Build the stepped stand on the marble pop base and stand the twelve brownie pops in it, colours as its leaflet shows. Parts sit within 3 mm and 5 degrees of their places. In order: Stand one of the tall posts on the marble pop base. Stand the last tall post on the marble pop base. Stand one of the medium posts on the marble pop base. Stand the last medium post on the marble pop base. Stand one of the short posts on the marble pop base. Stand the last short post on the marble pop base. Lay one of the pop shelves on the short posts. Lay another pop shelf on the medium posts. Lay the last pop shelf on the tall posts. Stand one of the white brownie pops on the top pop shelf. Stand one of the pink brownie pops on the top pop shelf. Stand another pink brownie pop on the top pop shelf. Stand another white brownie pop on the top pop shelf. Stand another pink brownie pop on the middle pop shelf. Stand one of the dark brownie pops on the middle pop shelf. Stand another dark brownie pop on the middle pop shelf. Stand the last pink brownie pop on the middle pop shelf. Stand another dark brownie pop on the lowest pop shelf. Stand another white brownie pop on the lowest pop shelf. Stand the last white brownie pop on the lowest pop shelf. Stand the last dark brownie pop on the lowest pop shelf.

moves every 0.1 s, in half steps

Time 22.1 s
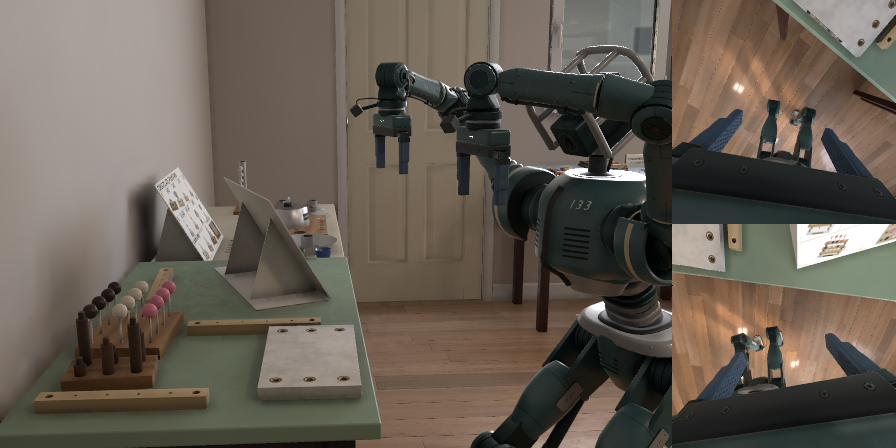C512 R531559686500600499463501593110e577525741 L565561590501600500462500592110e633519560

hold
E489500
E464500
E431500
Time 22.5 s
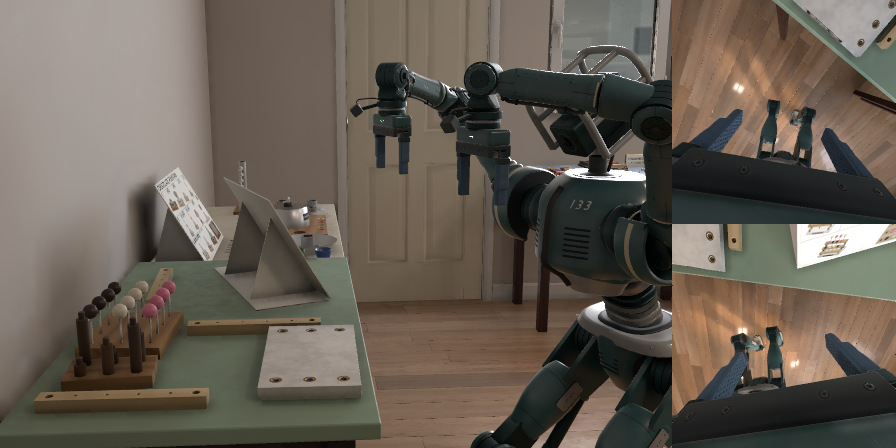C512 R531559686500600499463501593110e577525741 L565561590501600500462500592110e633519560

E406499
E398499
E413499
E443500
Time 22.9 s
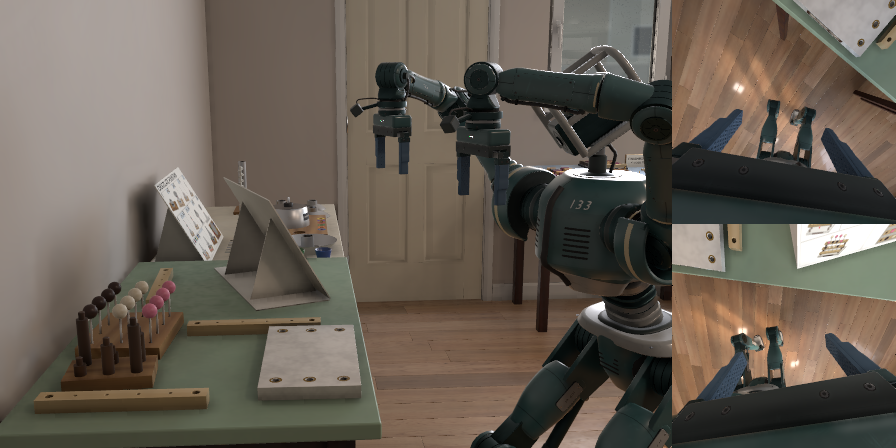C512 R531559686500600499462501593110e577525741 L565561590501600500462500592110e633519560

hold
hold
hold
hold
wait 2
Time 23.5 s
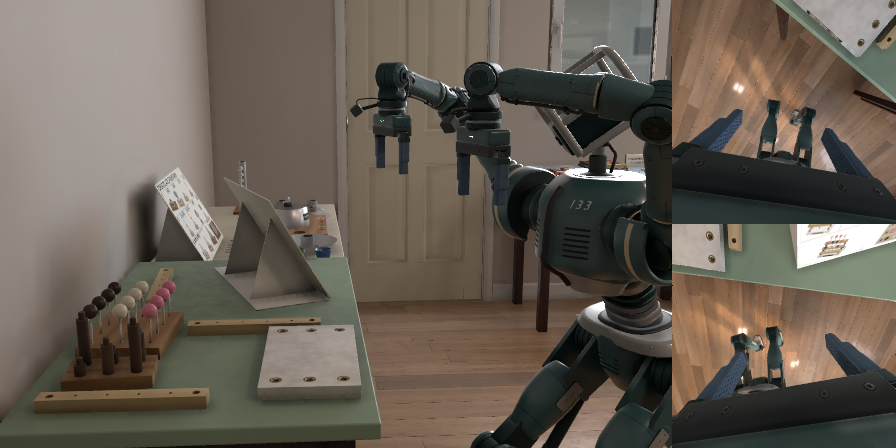C512 R531559686500600499463501593110e577525741 L565561590501600500462500592110e633519560

L504500473498494502500
L508502442499488506500e523514463
L514502413497482508500e535526445
L516504397495478509500e541528446
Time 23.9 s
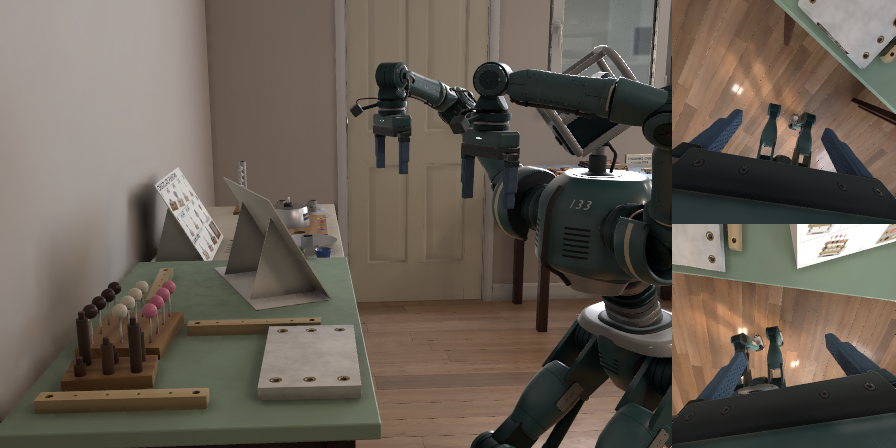C512 R531559686500600499462501593110e577525741 L566561583498600499457500590110e637522553

L519504388493476509500e543534444
L519502388493478509500e541536446
L519502388493478509500
L519502386493476509500
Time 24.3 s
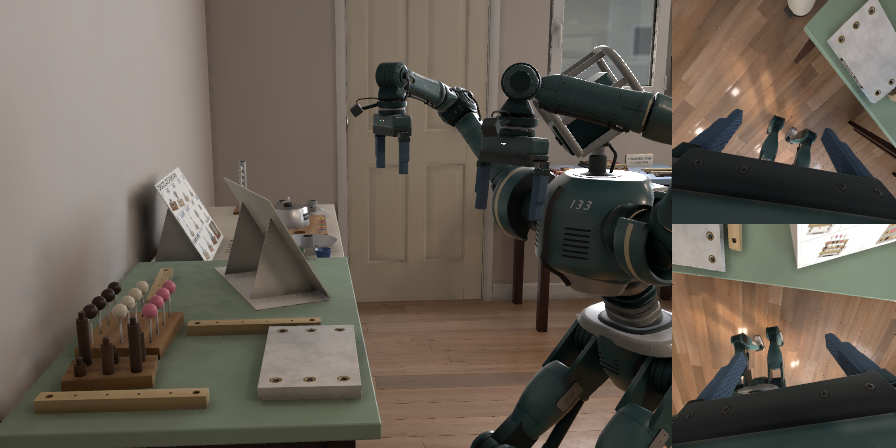C512 R531559686500600499462501593110e577525741 L570562557491599493441500581110e646529542

L519502386491476509500e533540459
L520502392491478509500e527538464
L516504411493482507500e523526477
L511502436495486505500
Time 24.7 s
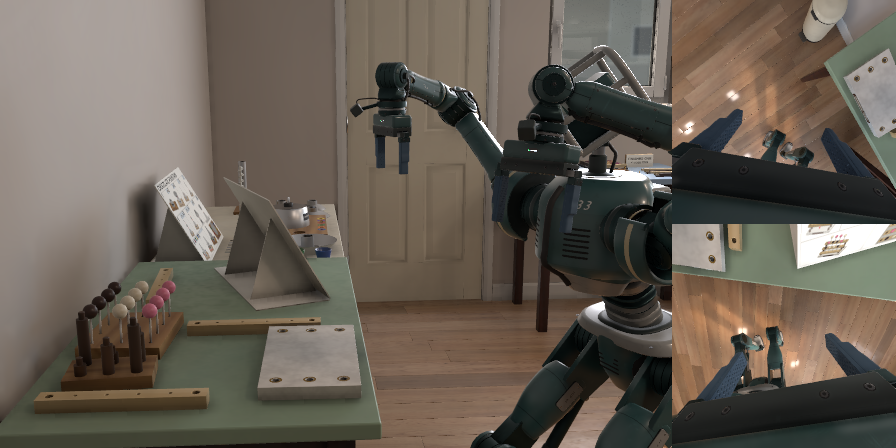C512 R531559686500600499463501593110e577525741 L574563537487598487430500571110e652536535

L506500467
L501500490
L500500498500498500500
hold
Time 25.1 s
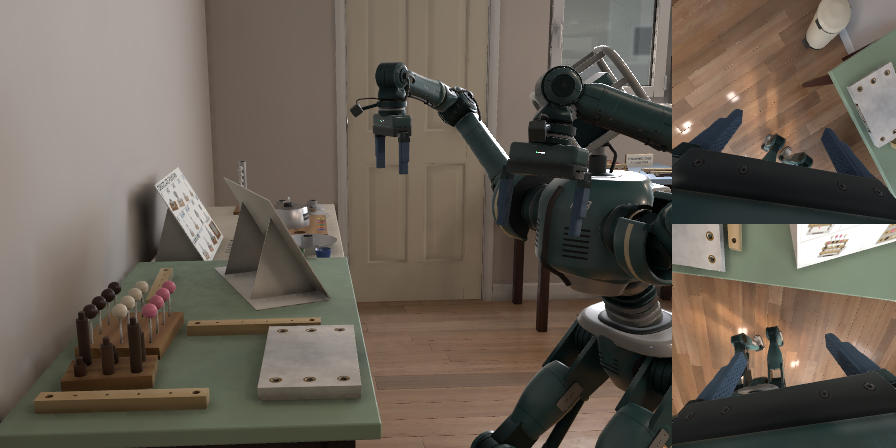C512 R531559686500600499463501593110e577525741 L575563530486598485427500568110e653537535

L500500500500500500500
hold
R500494500e500494500 L500494502e500492502
R500484500e500484500 L500484500e500482502
R500470500e500470500 L500470500e500470500
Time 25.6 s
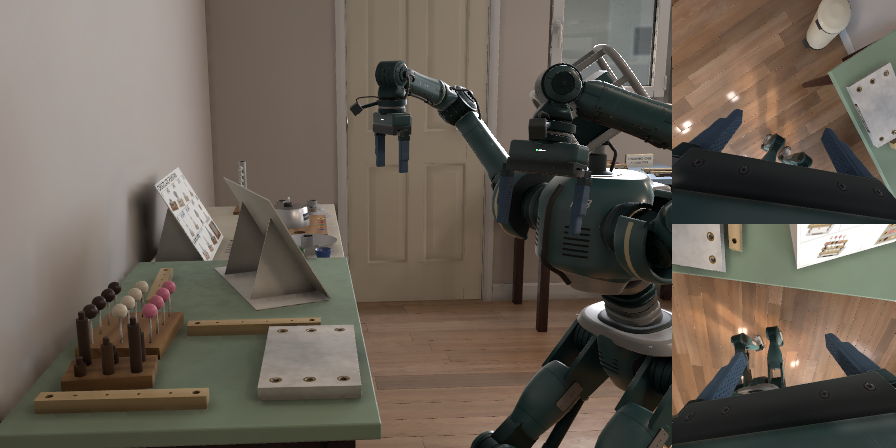C512 R531558686500600499463501593110e577524741 L575561530486598485427500568110e653535535

R500460500e500460500 L500460500e500462500
R500450500e500454498 L500450500e498454502
R500446500e501454496 L500446500e496452503
R500450500e502454498 L500450502e498454502
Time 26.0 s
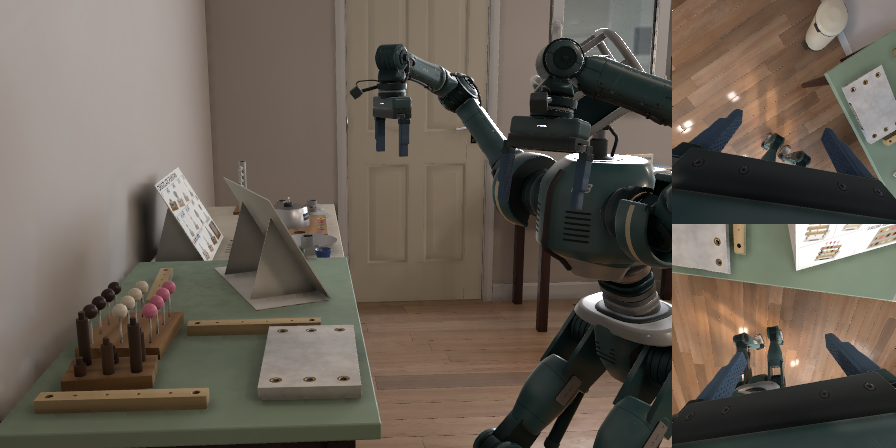C512 R531548686500600499462501593110e577515740 L575551530486598485427500568110e653526535

R500456500e500456500 L500456502e500456500
R500458500e500456500 L500458500e500456500
R500458500e500458500 L500456500e500456500
R500460500e500458500 L500458500e500458500
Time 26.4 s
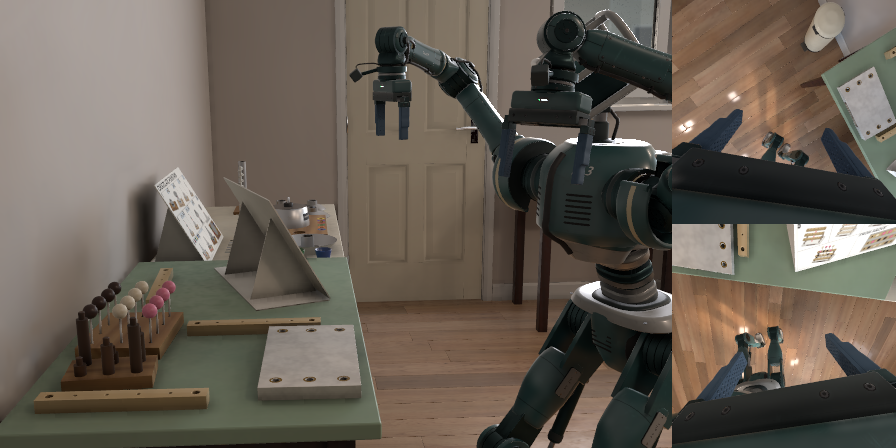C512 R531538686500600499462501593110e577506740 L575542530486598485427500568110e653517535

R500458500e500458500 L500458500e500458500
R500460500e500458502 L500462500e500460498
R500456500e500458500 L500458500e498458500
R500460500e500460500 L500460500e500458500
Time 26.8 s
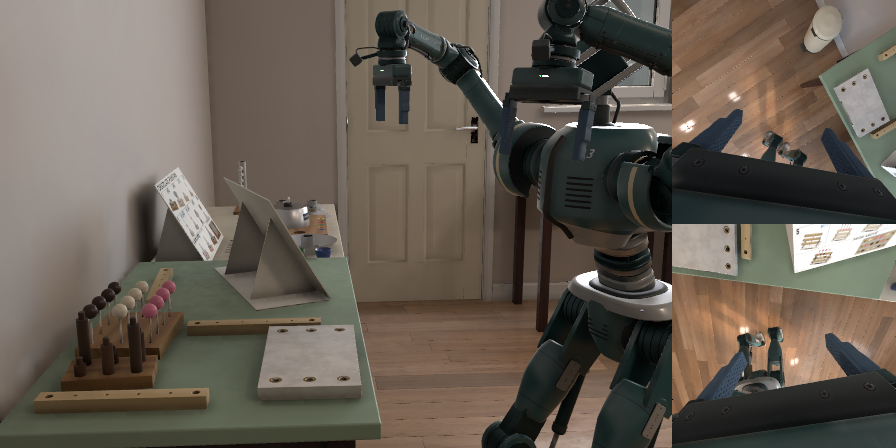C512 R531531686500600499462501593110e577497740 L575534530486598485427500568110e653508535

R500458500e500458500 L500458500e498458500
R500458500e500458500 L500458500e500458500
R500458500e500458500 L500458500e500458500
R500460500e500458500 L500458500e500458500
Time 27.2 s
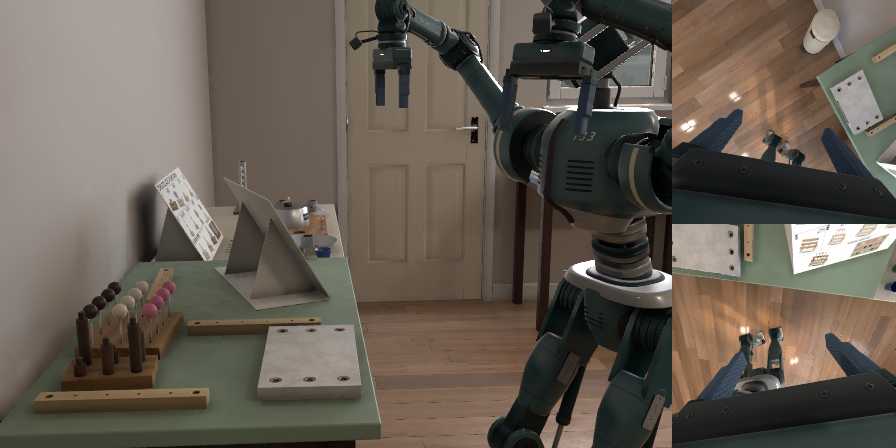C512 R531521686500600499462501593110e577488740 L575524530486598485427500568110e653499535

R500462500e500460502 L500462500e500460500
R500466500e499460504 L500466500e502460498
R500478500e499470504 L500480500e501470496
hold
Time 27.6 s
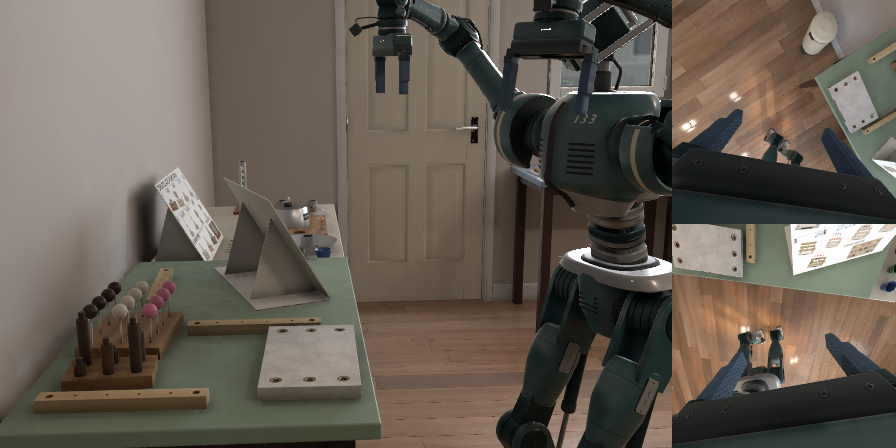C512 R531514686500600499463501593110e577480741 L575518531486598485427500568110e653491535

L500500498
hold
hold
hold
hold
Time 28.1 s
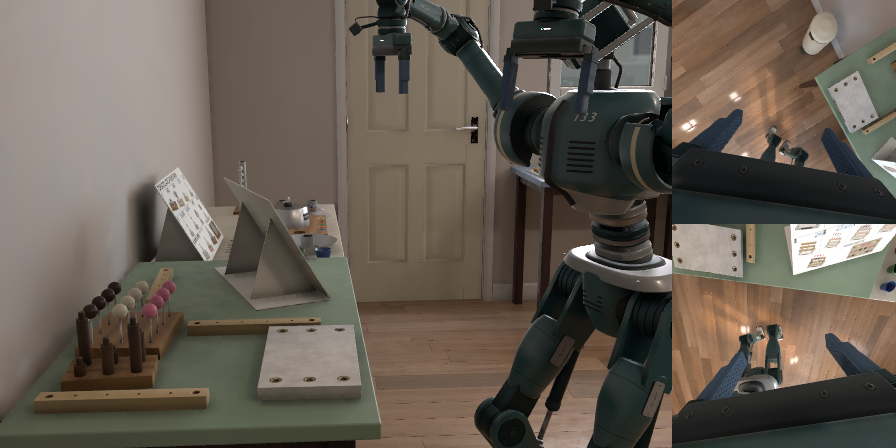C512 R531514686500600499463501593110e577480741 L575517530486598485427500568110e653491535

B505499502
B515499506
B527498511
B538497516
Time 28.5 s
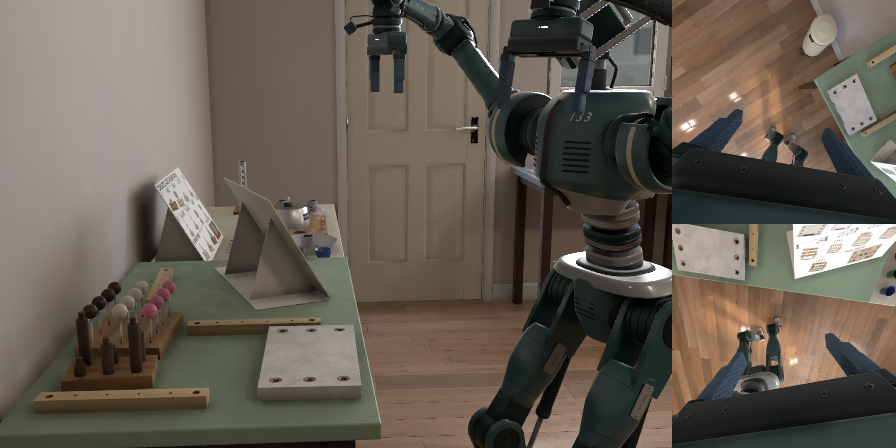C512 R526514683500600499461501592110e571480738 L572517528486598484426500567110e650491533

B547496520
L498500500 B554495523
B560495525
B566495528
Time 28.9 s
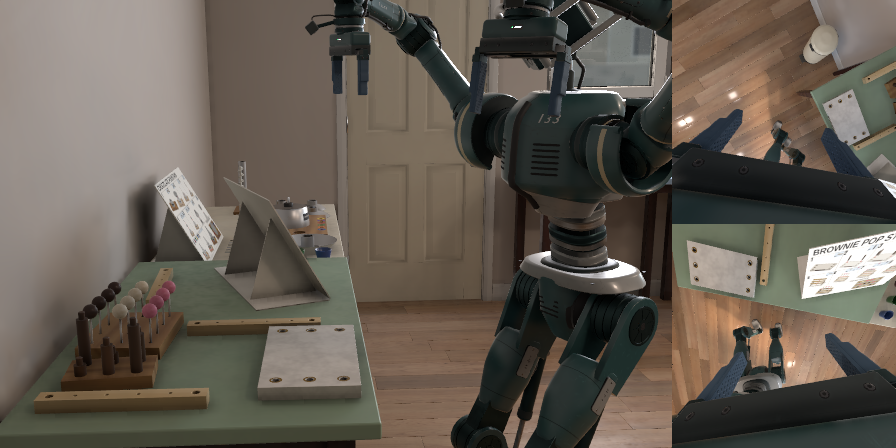C512 R507514671500600499456501590110e545480726 L561517518487598484422500563110e637491527

B569495530
B570494530
B568495529
B567495528
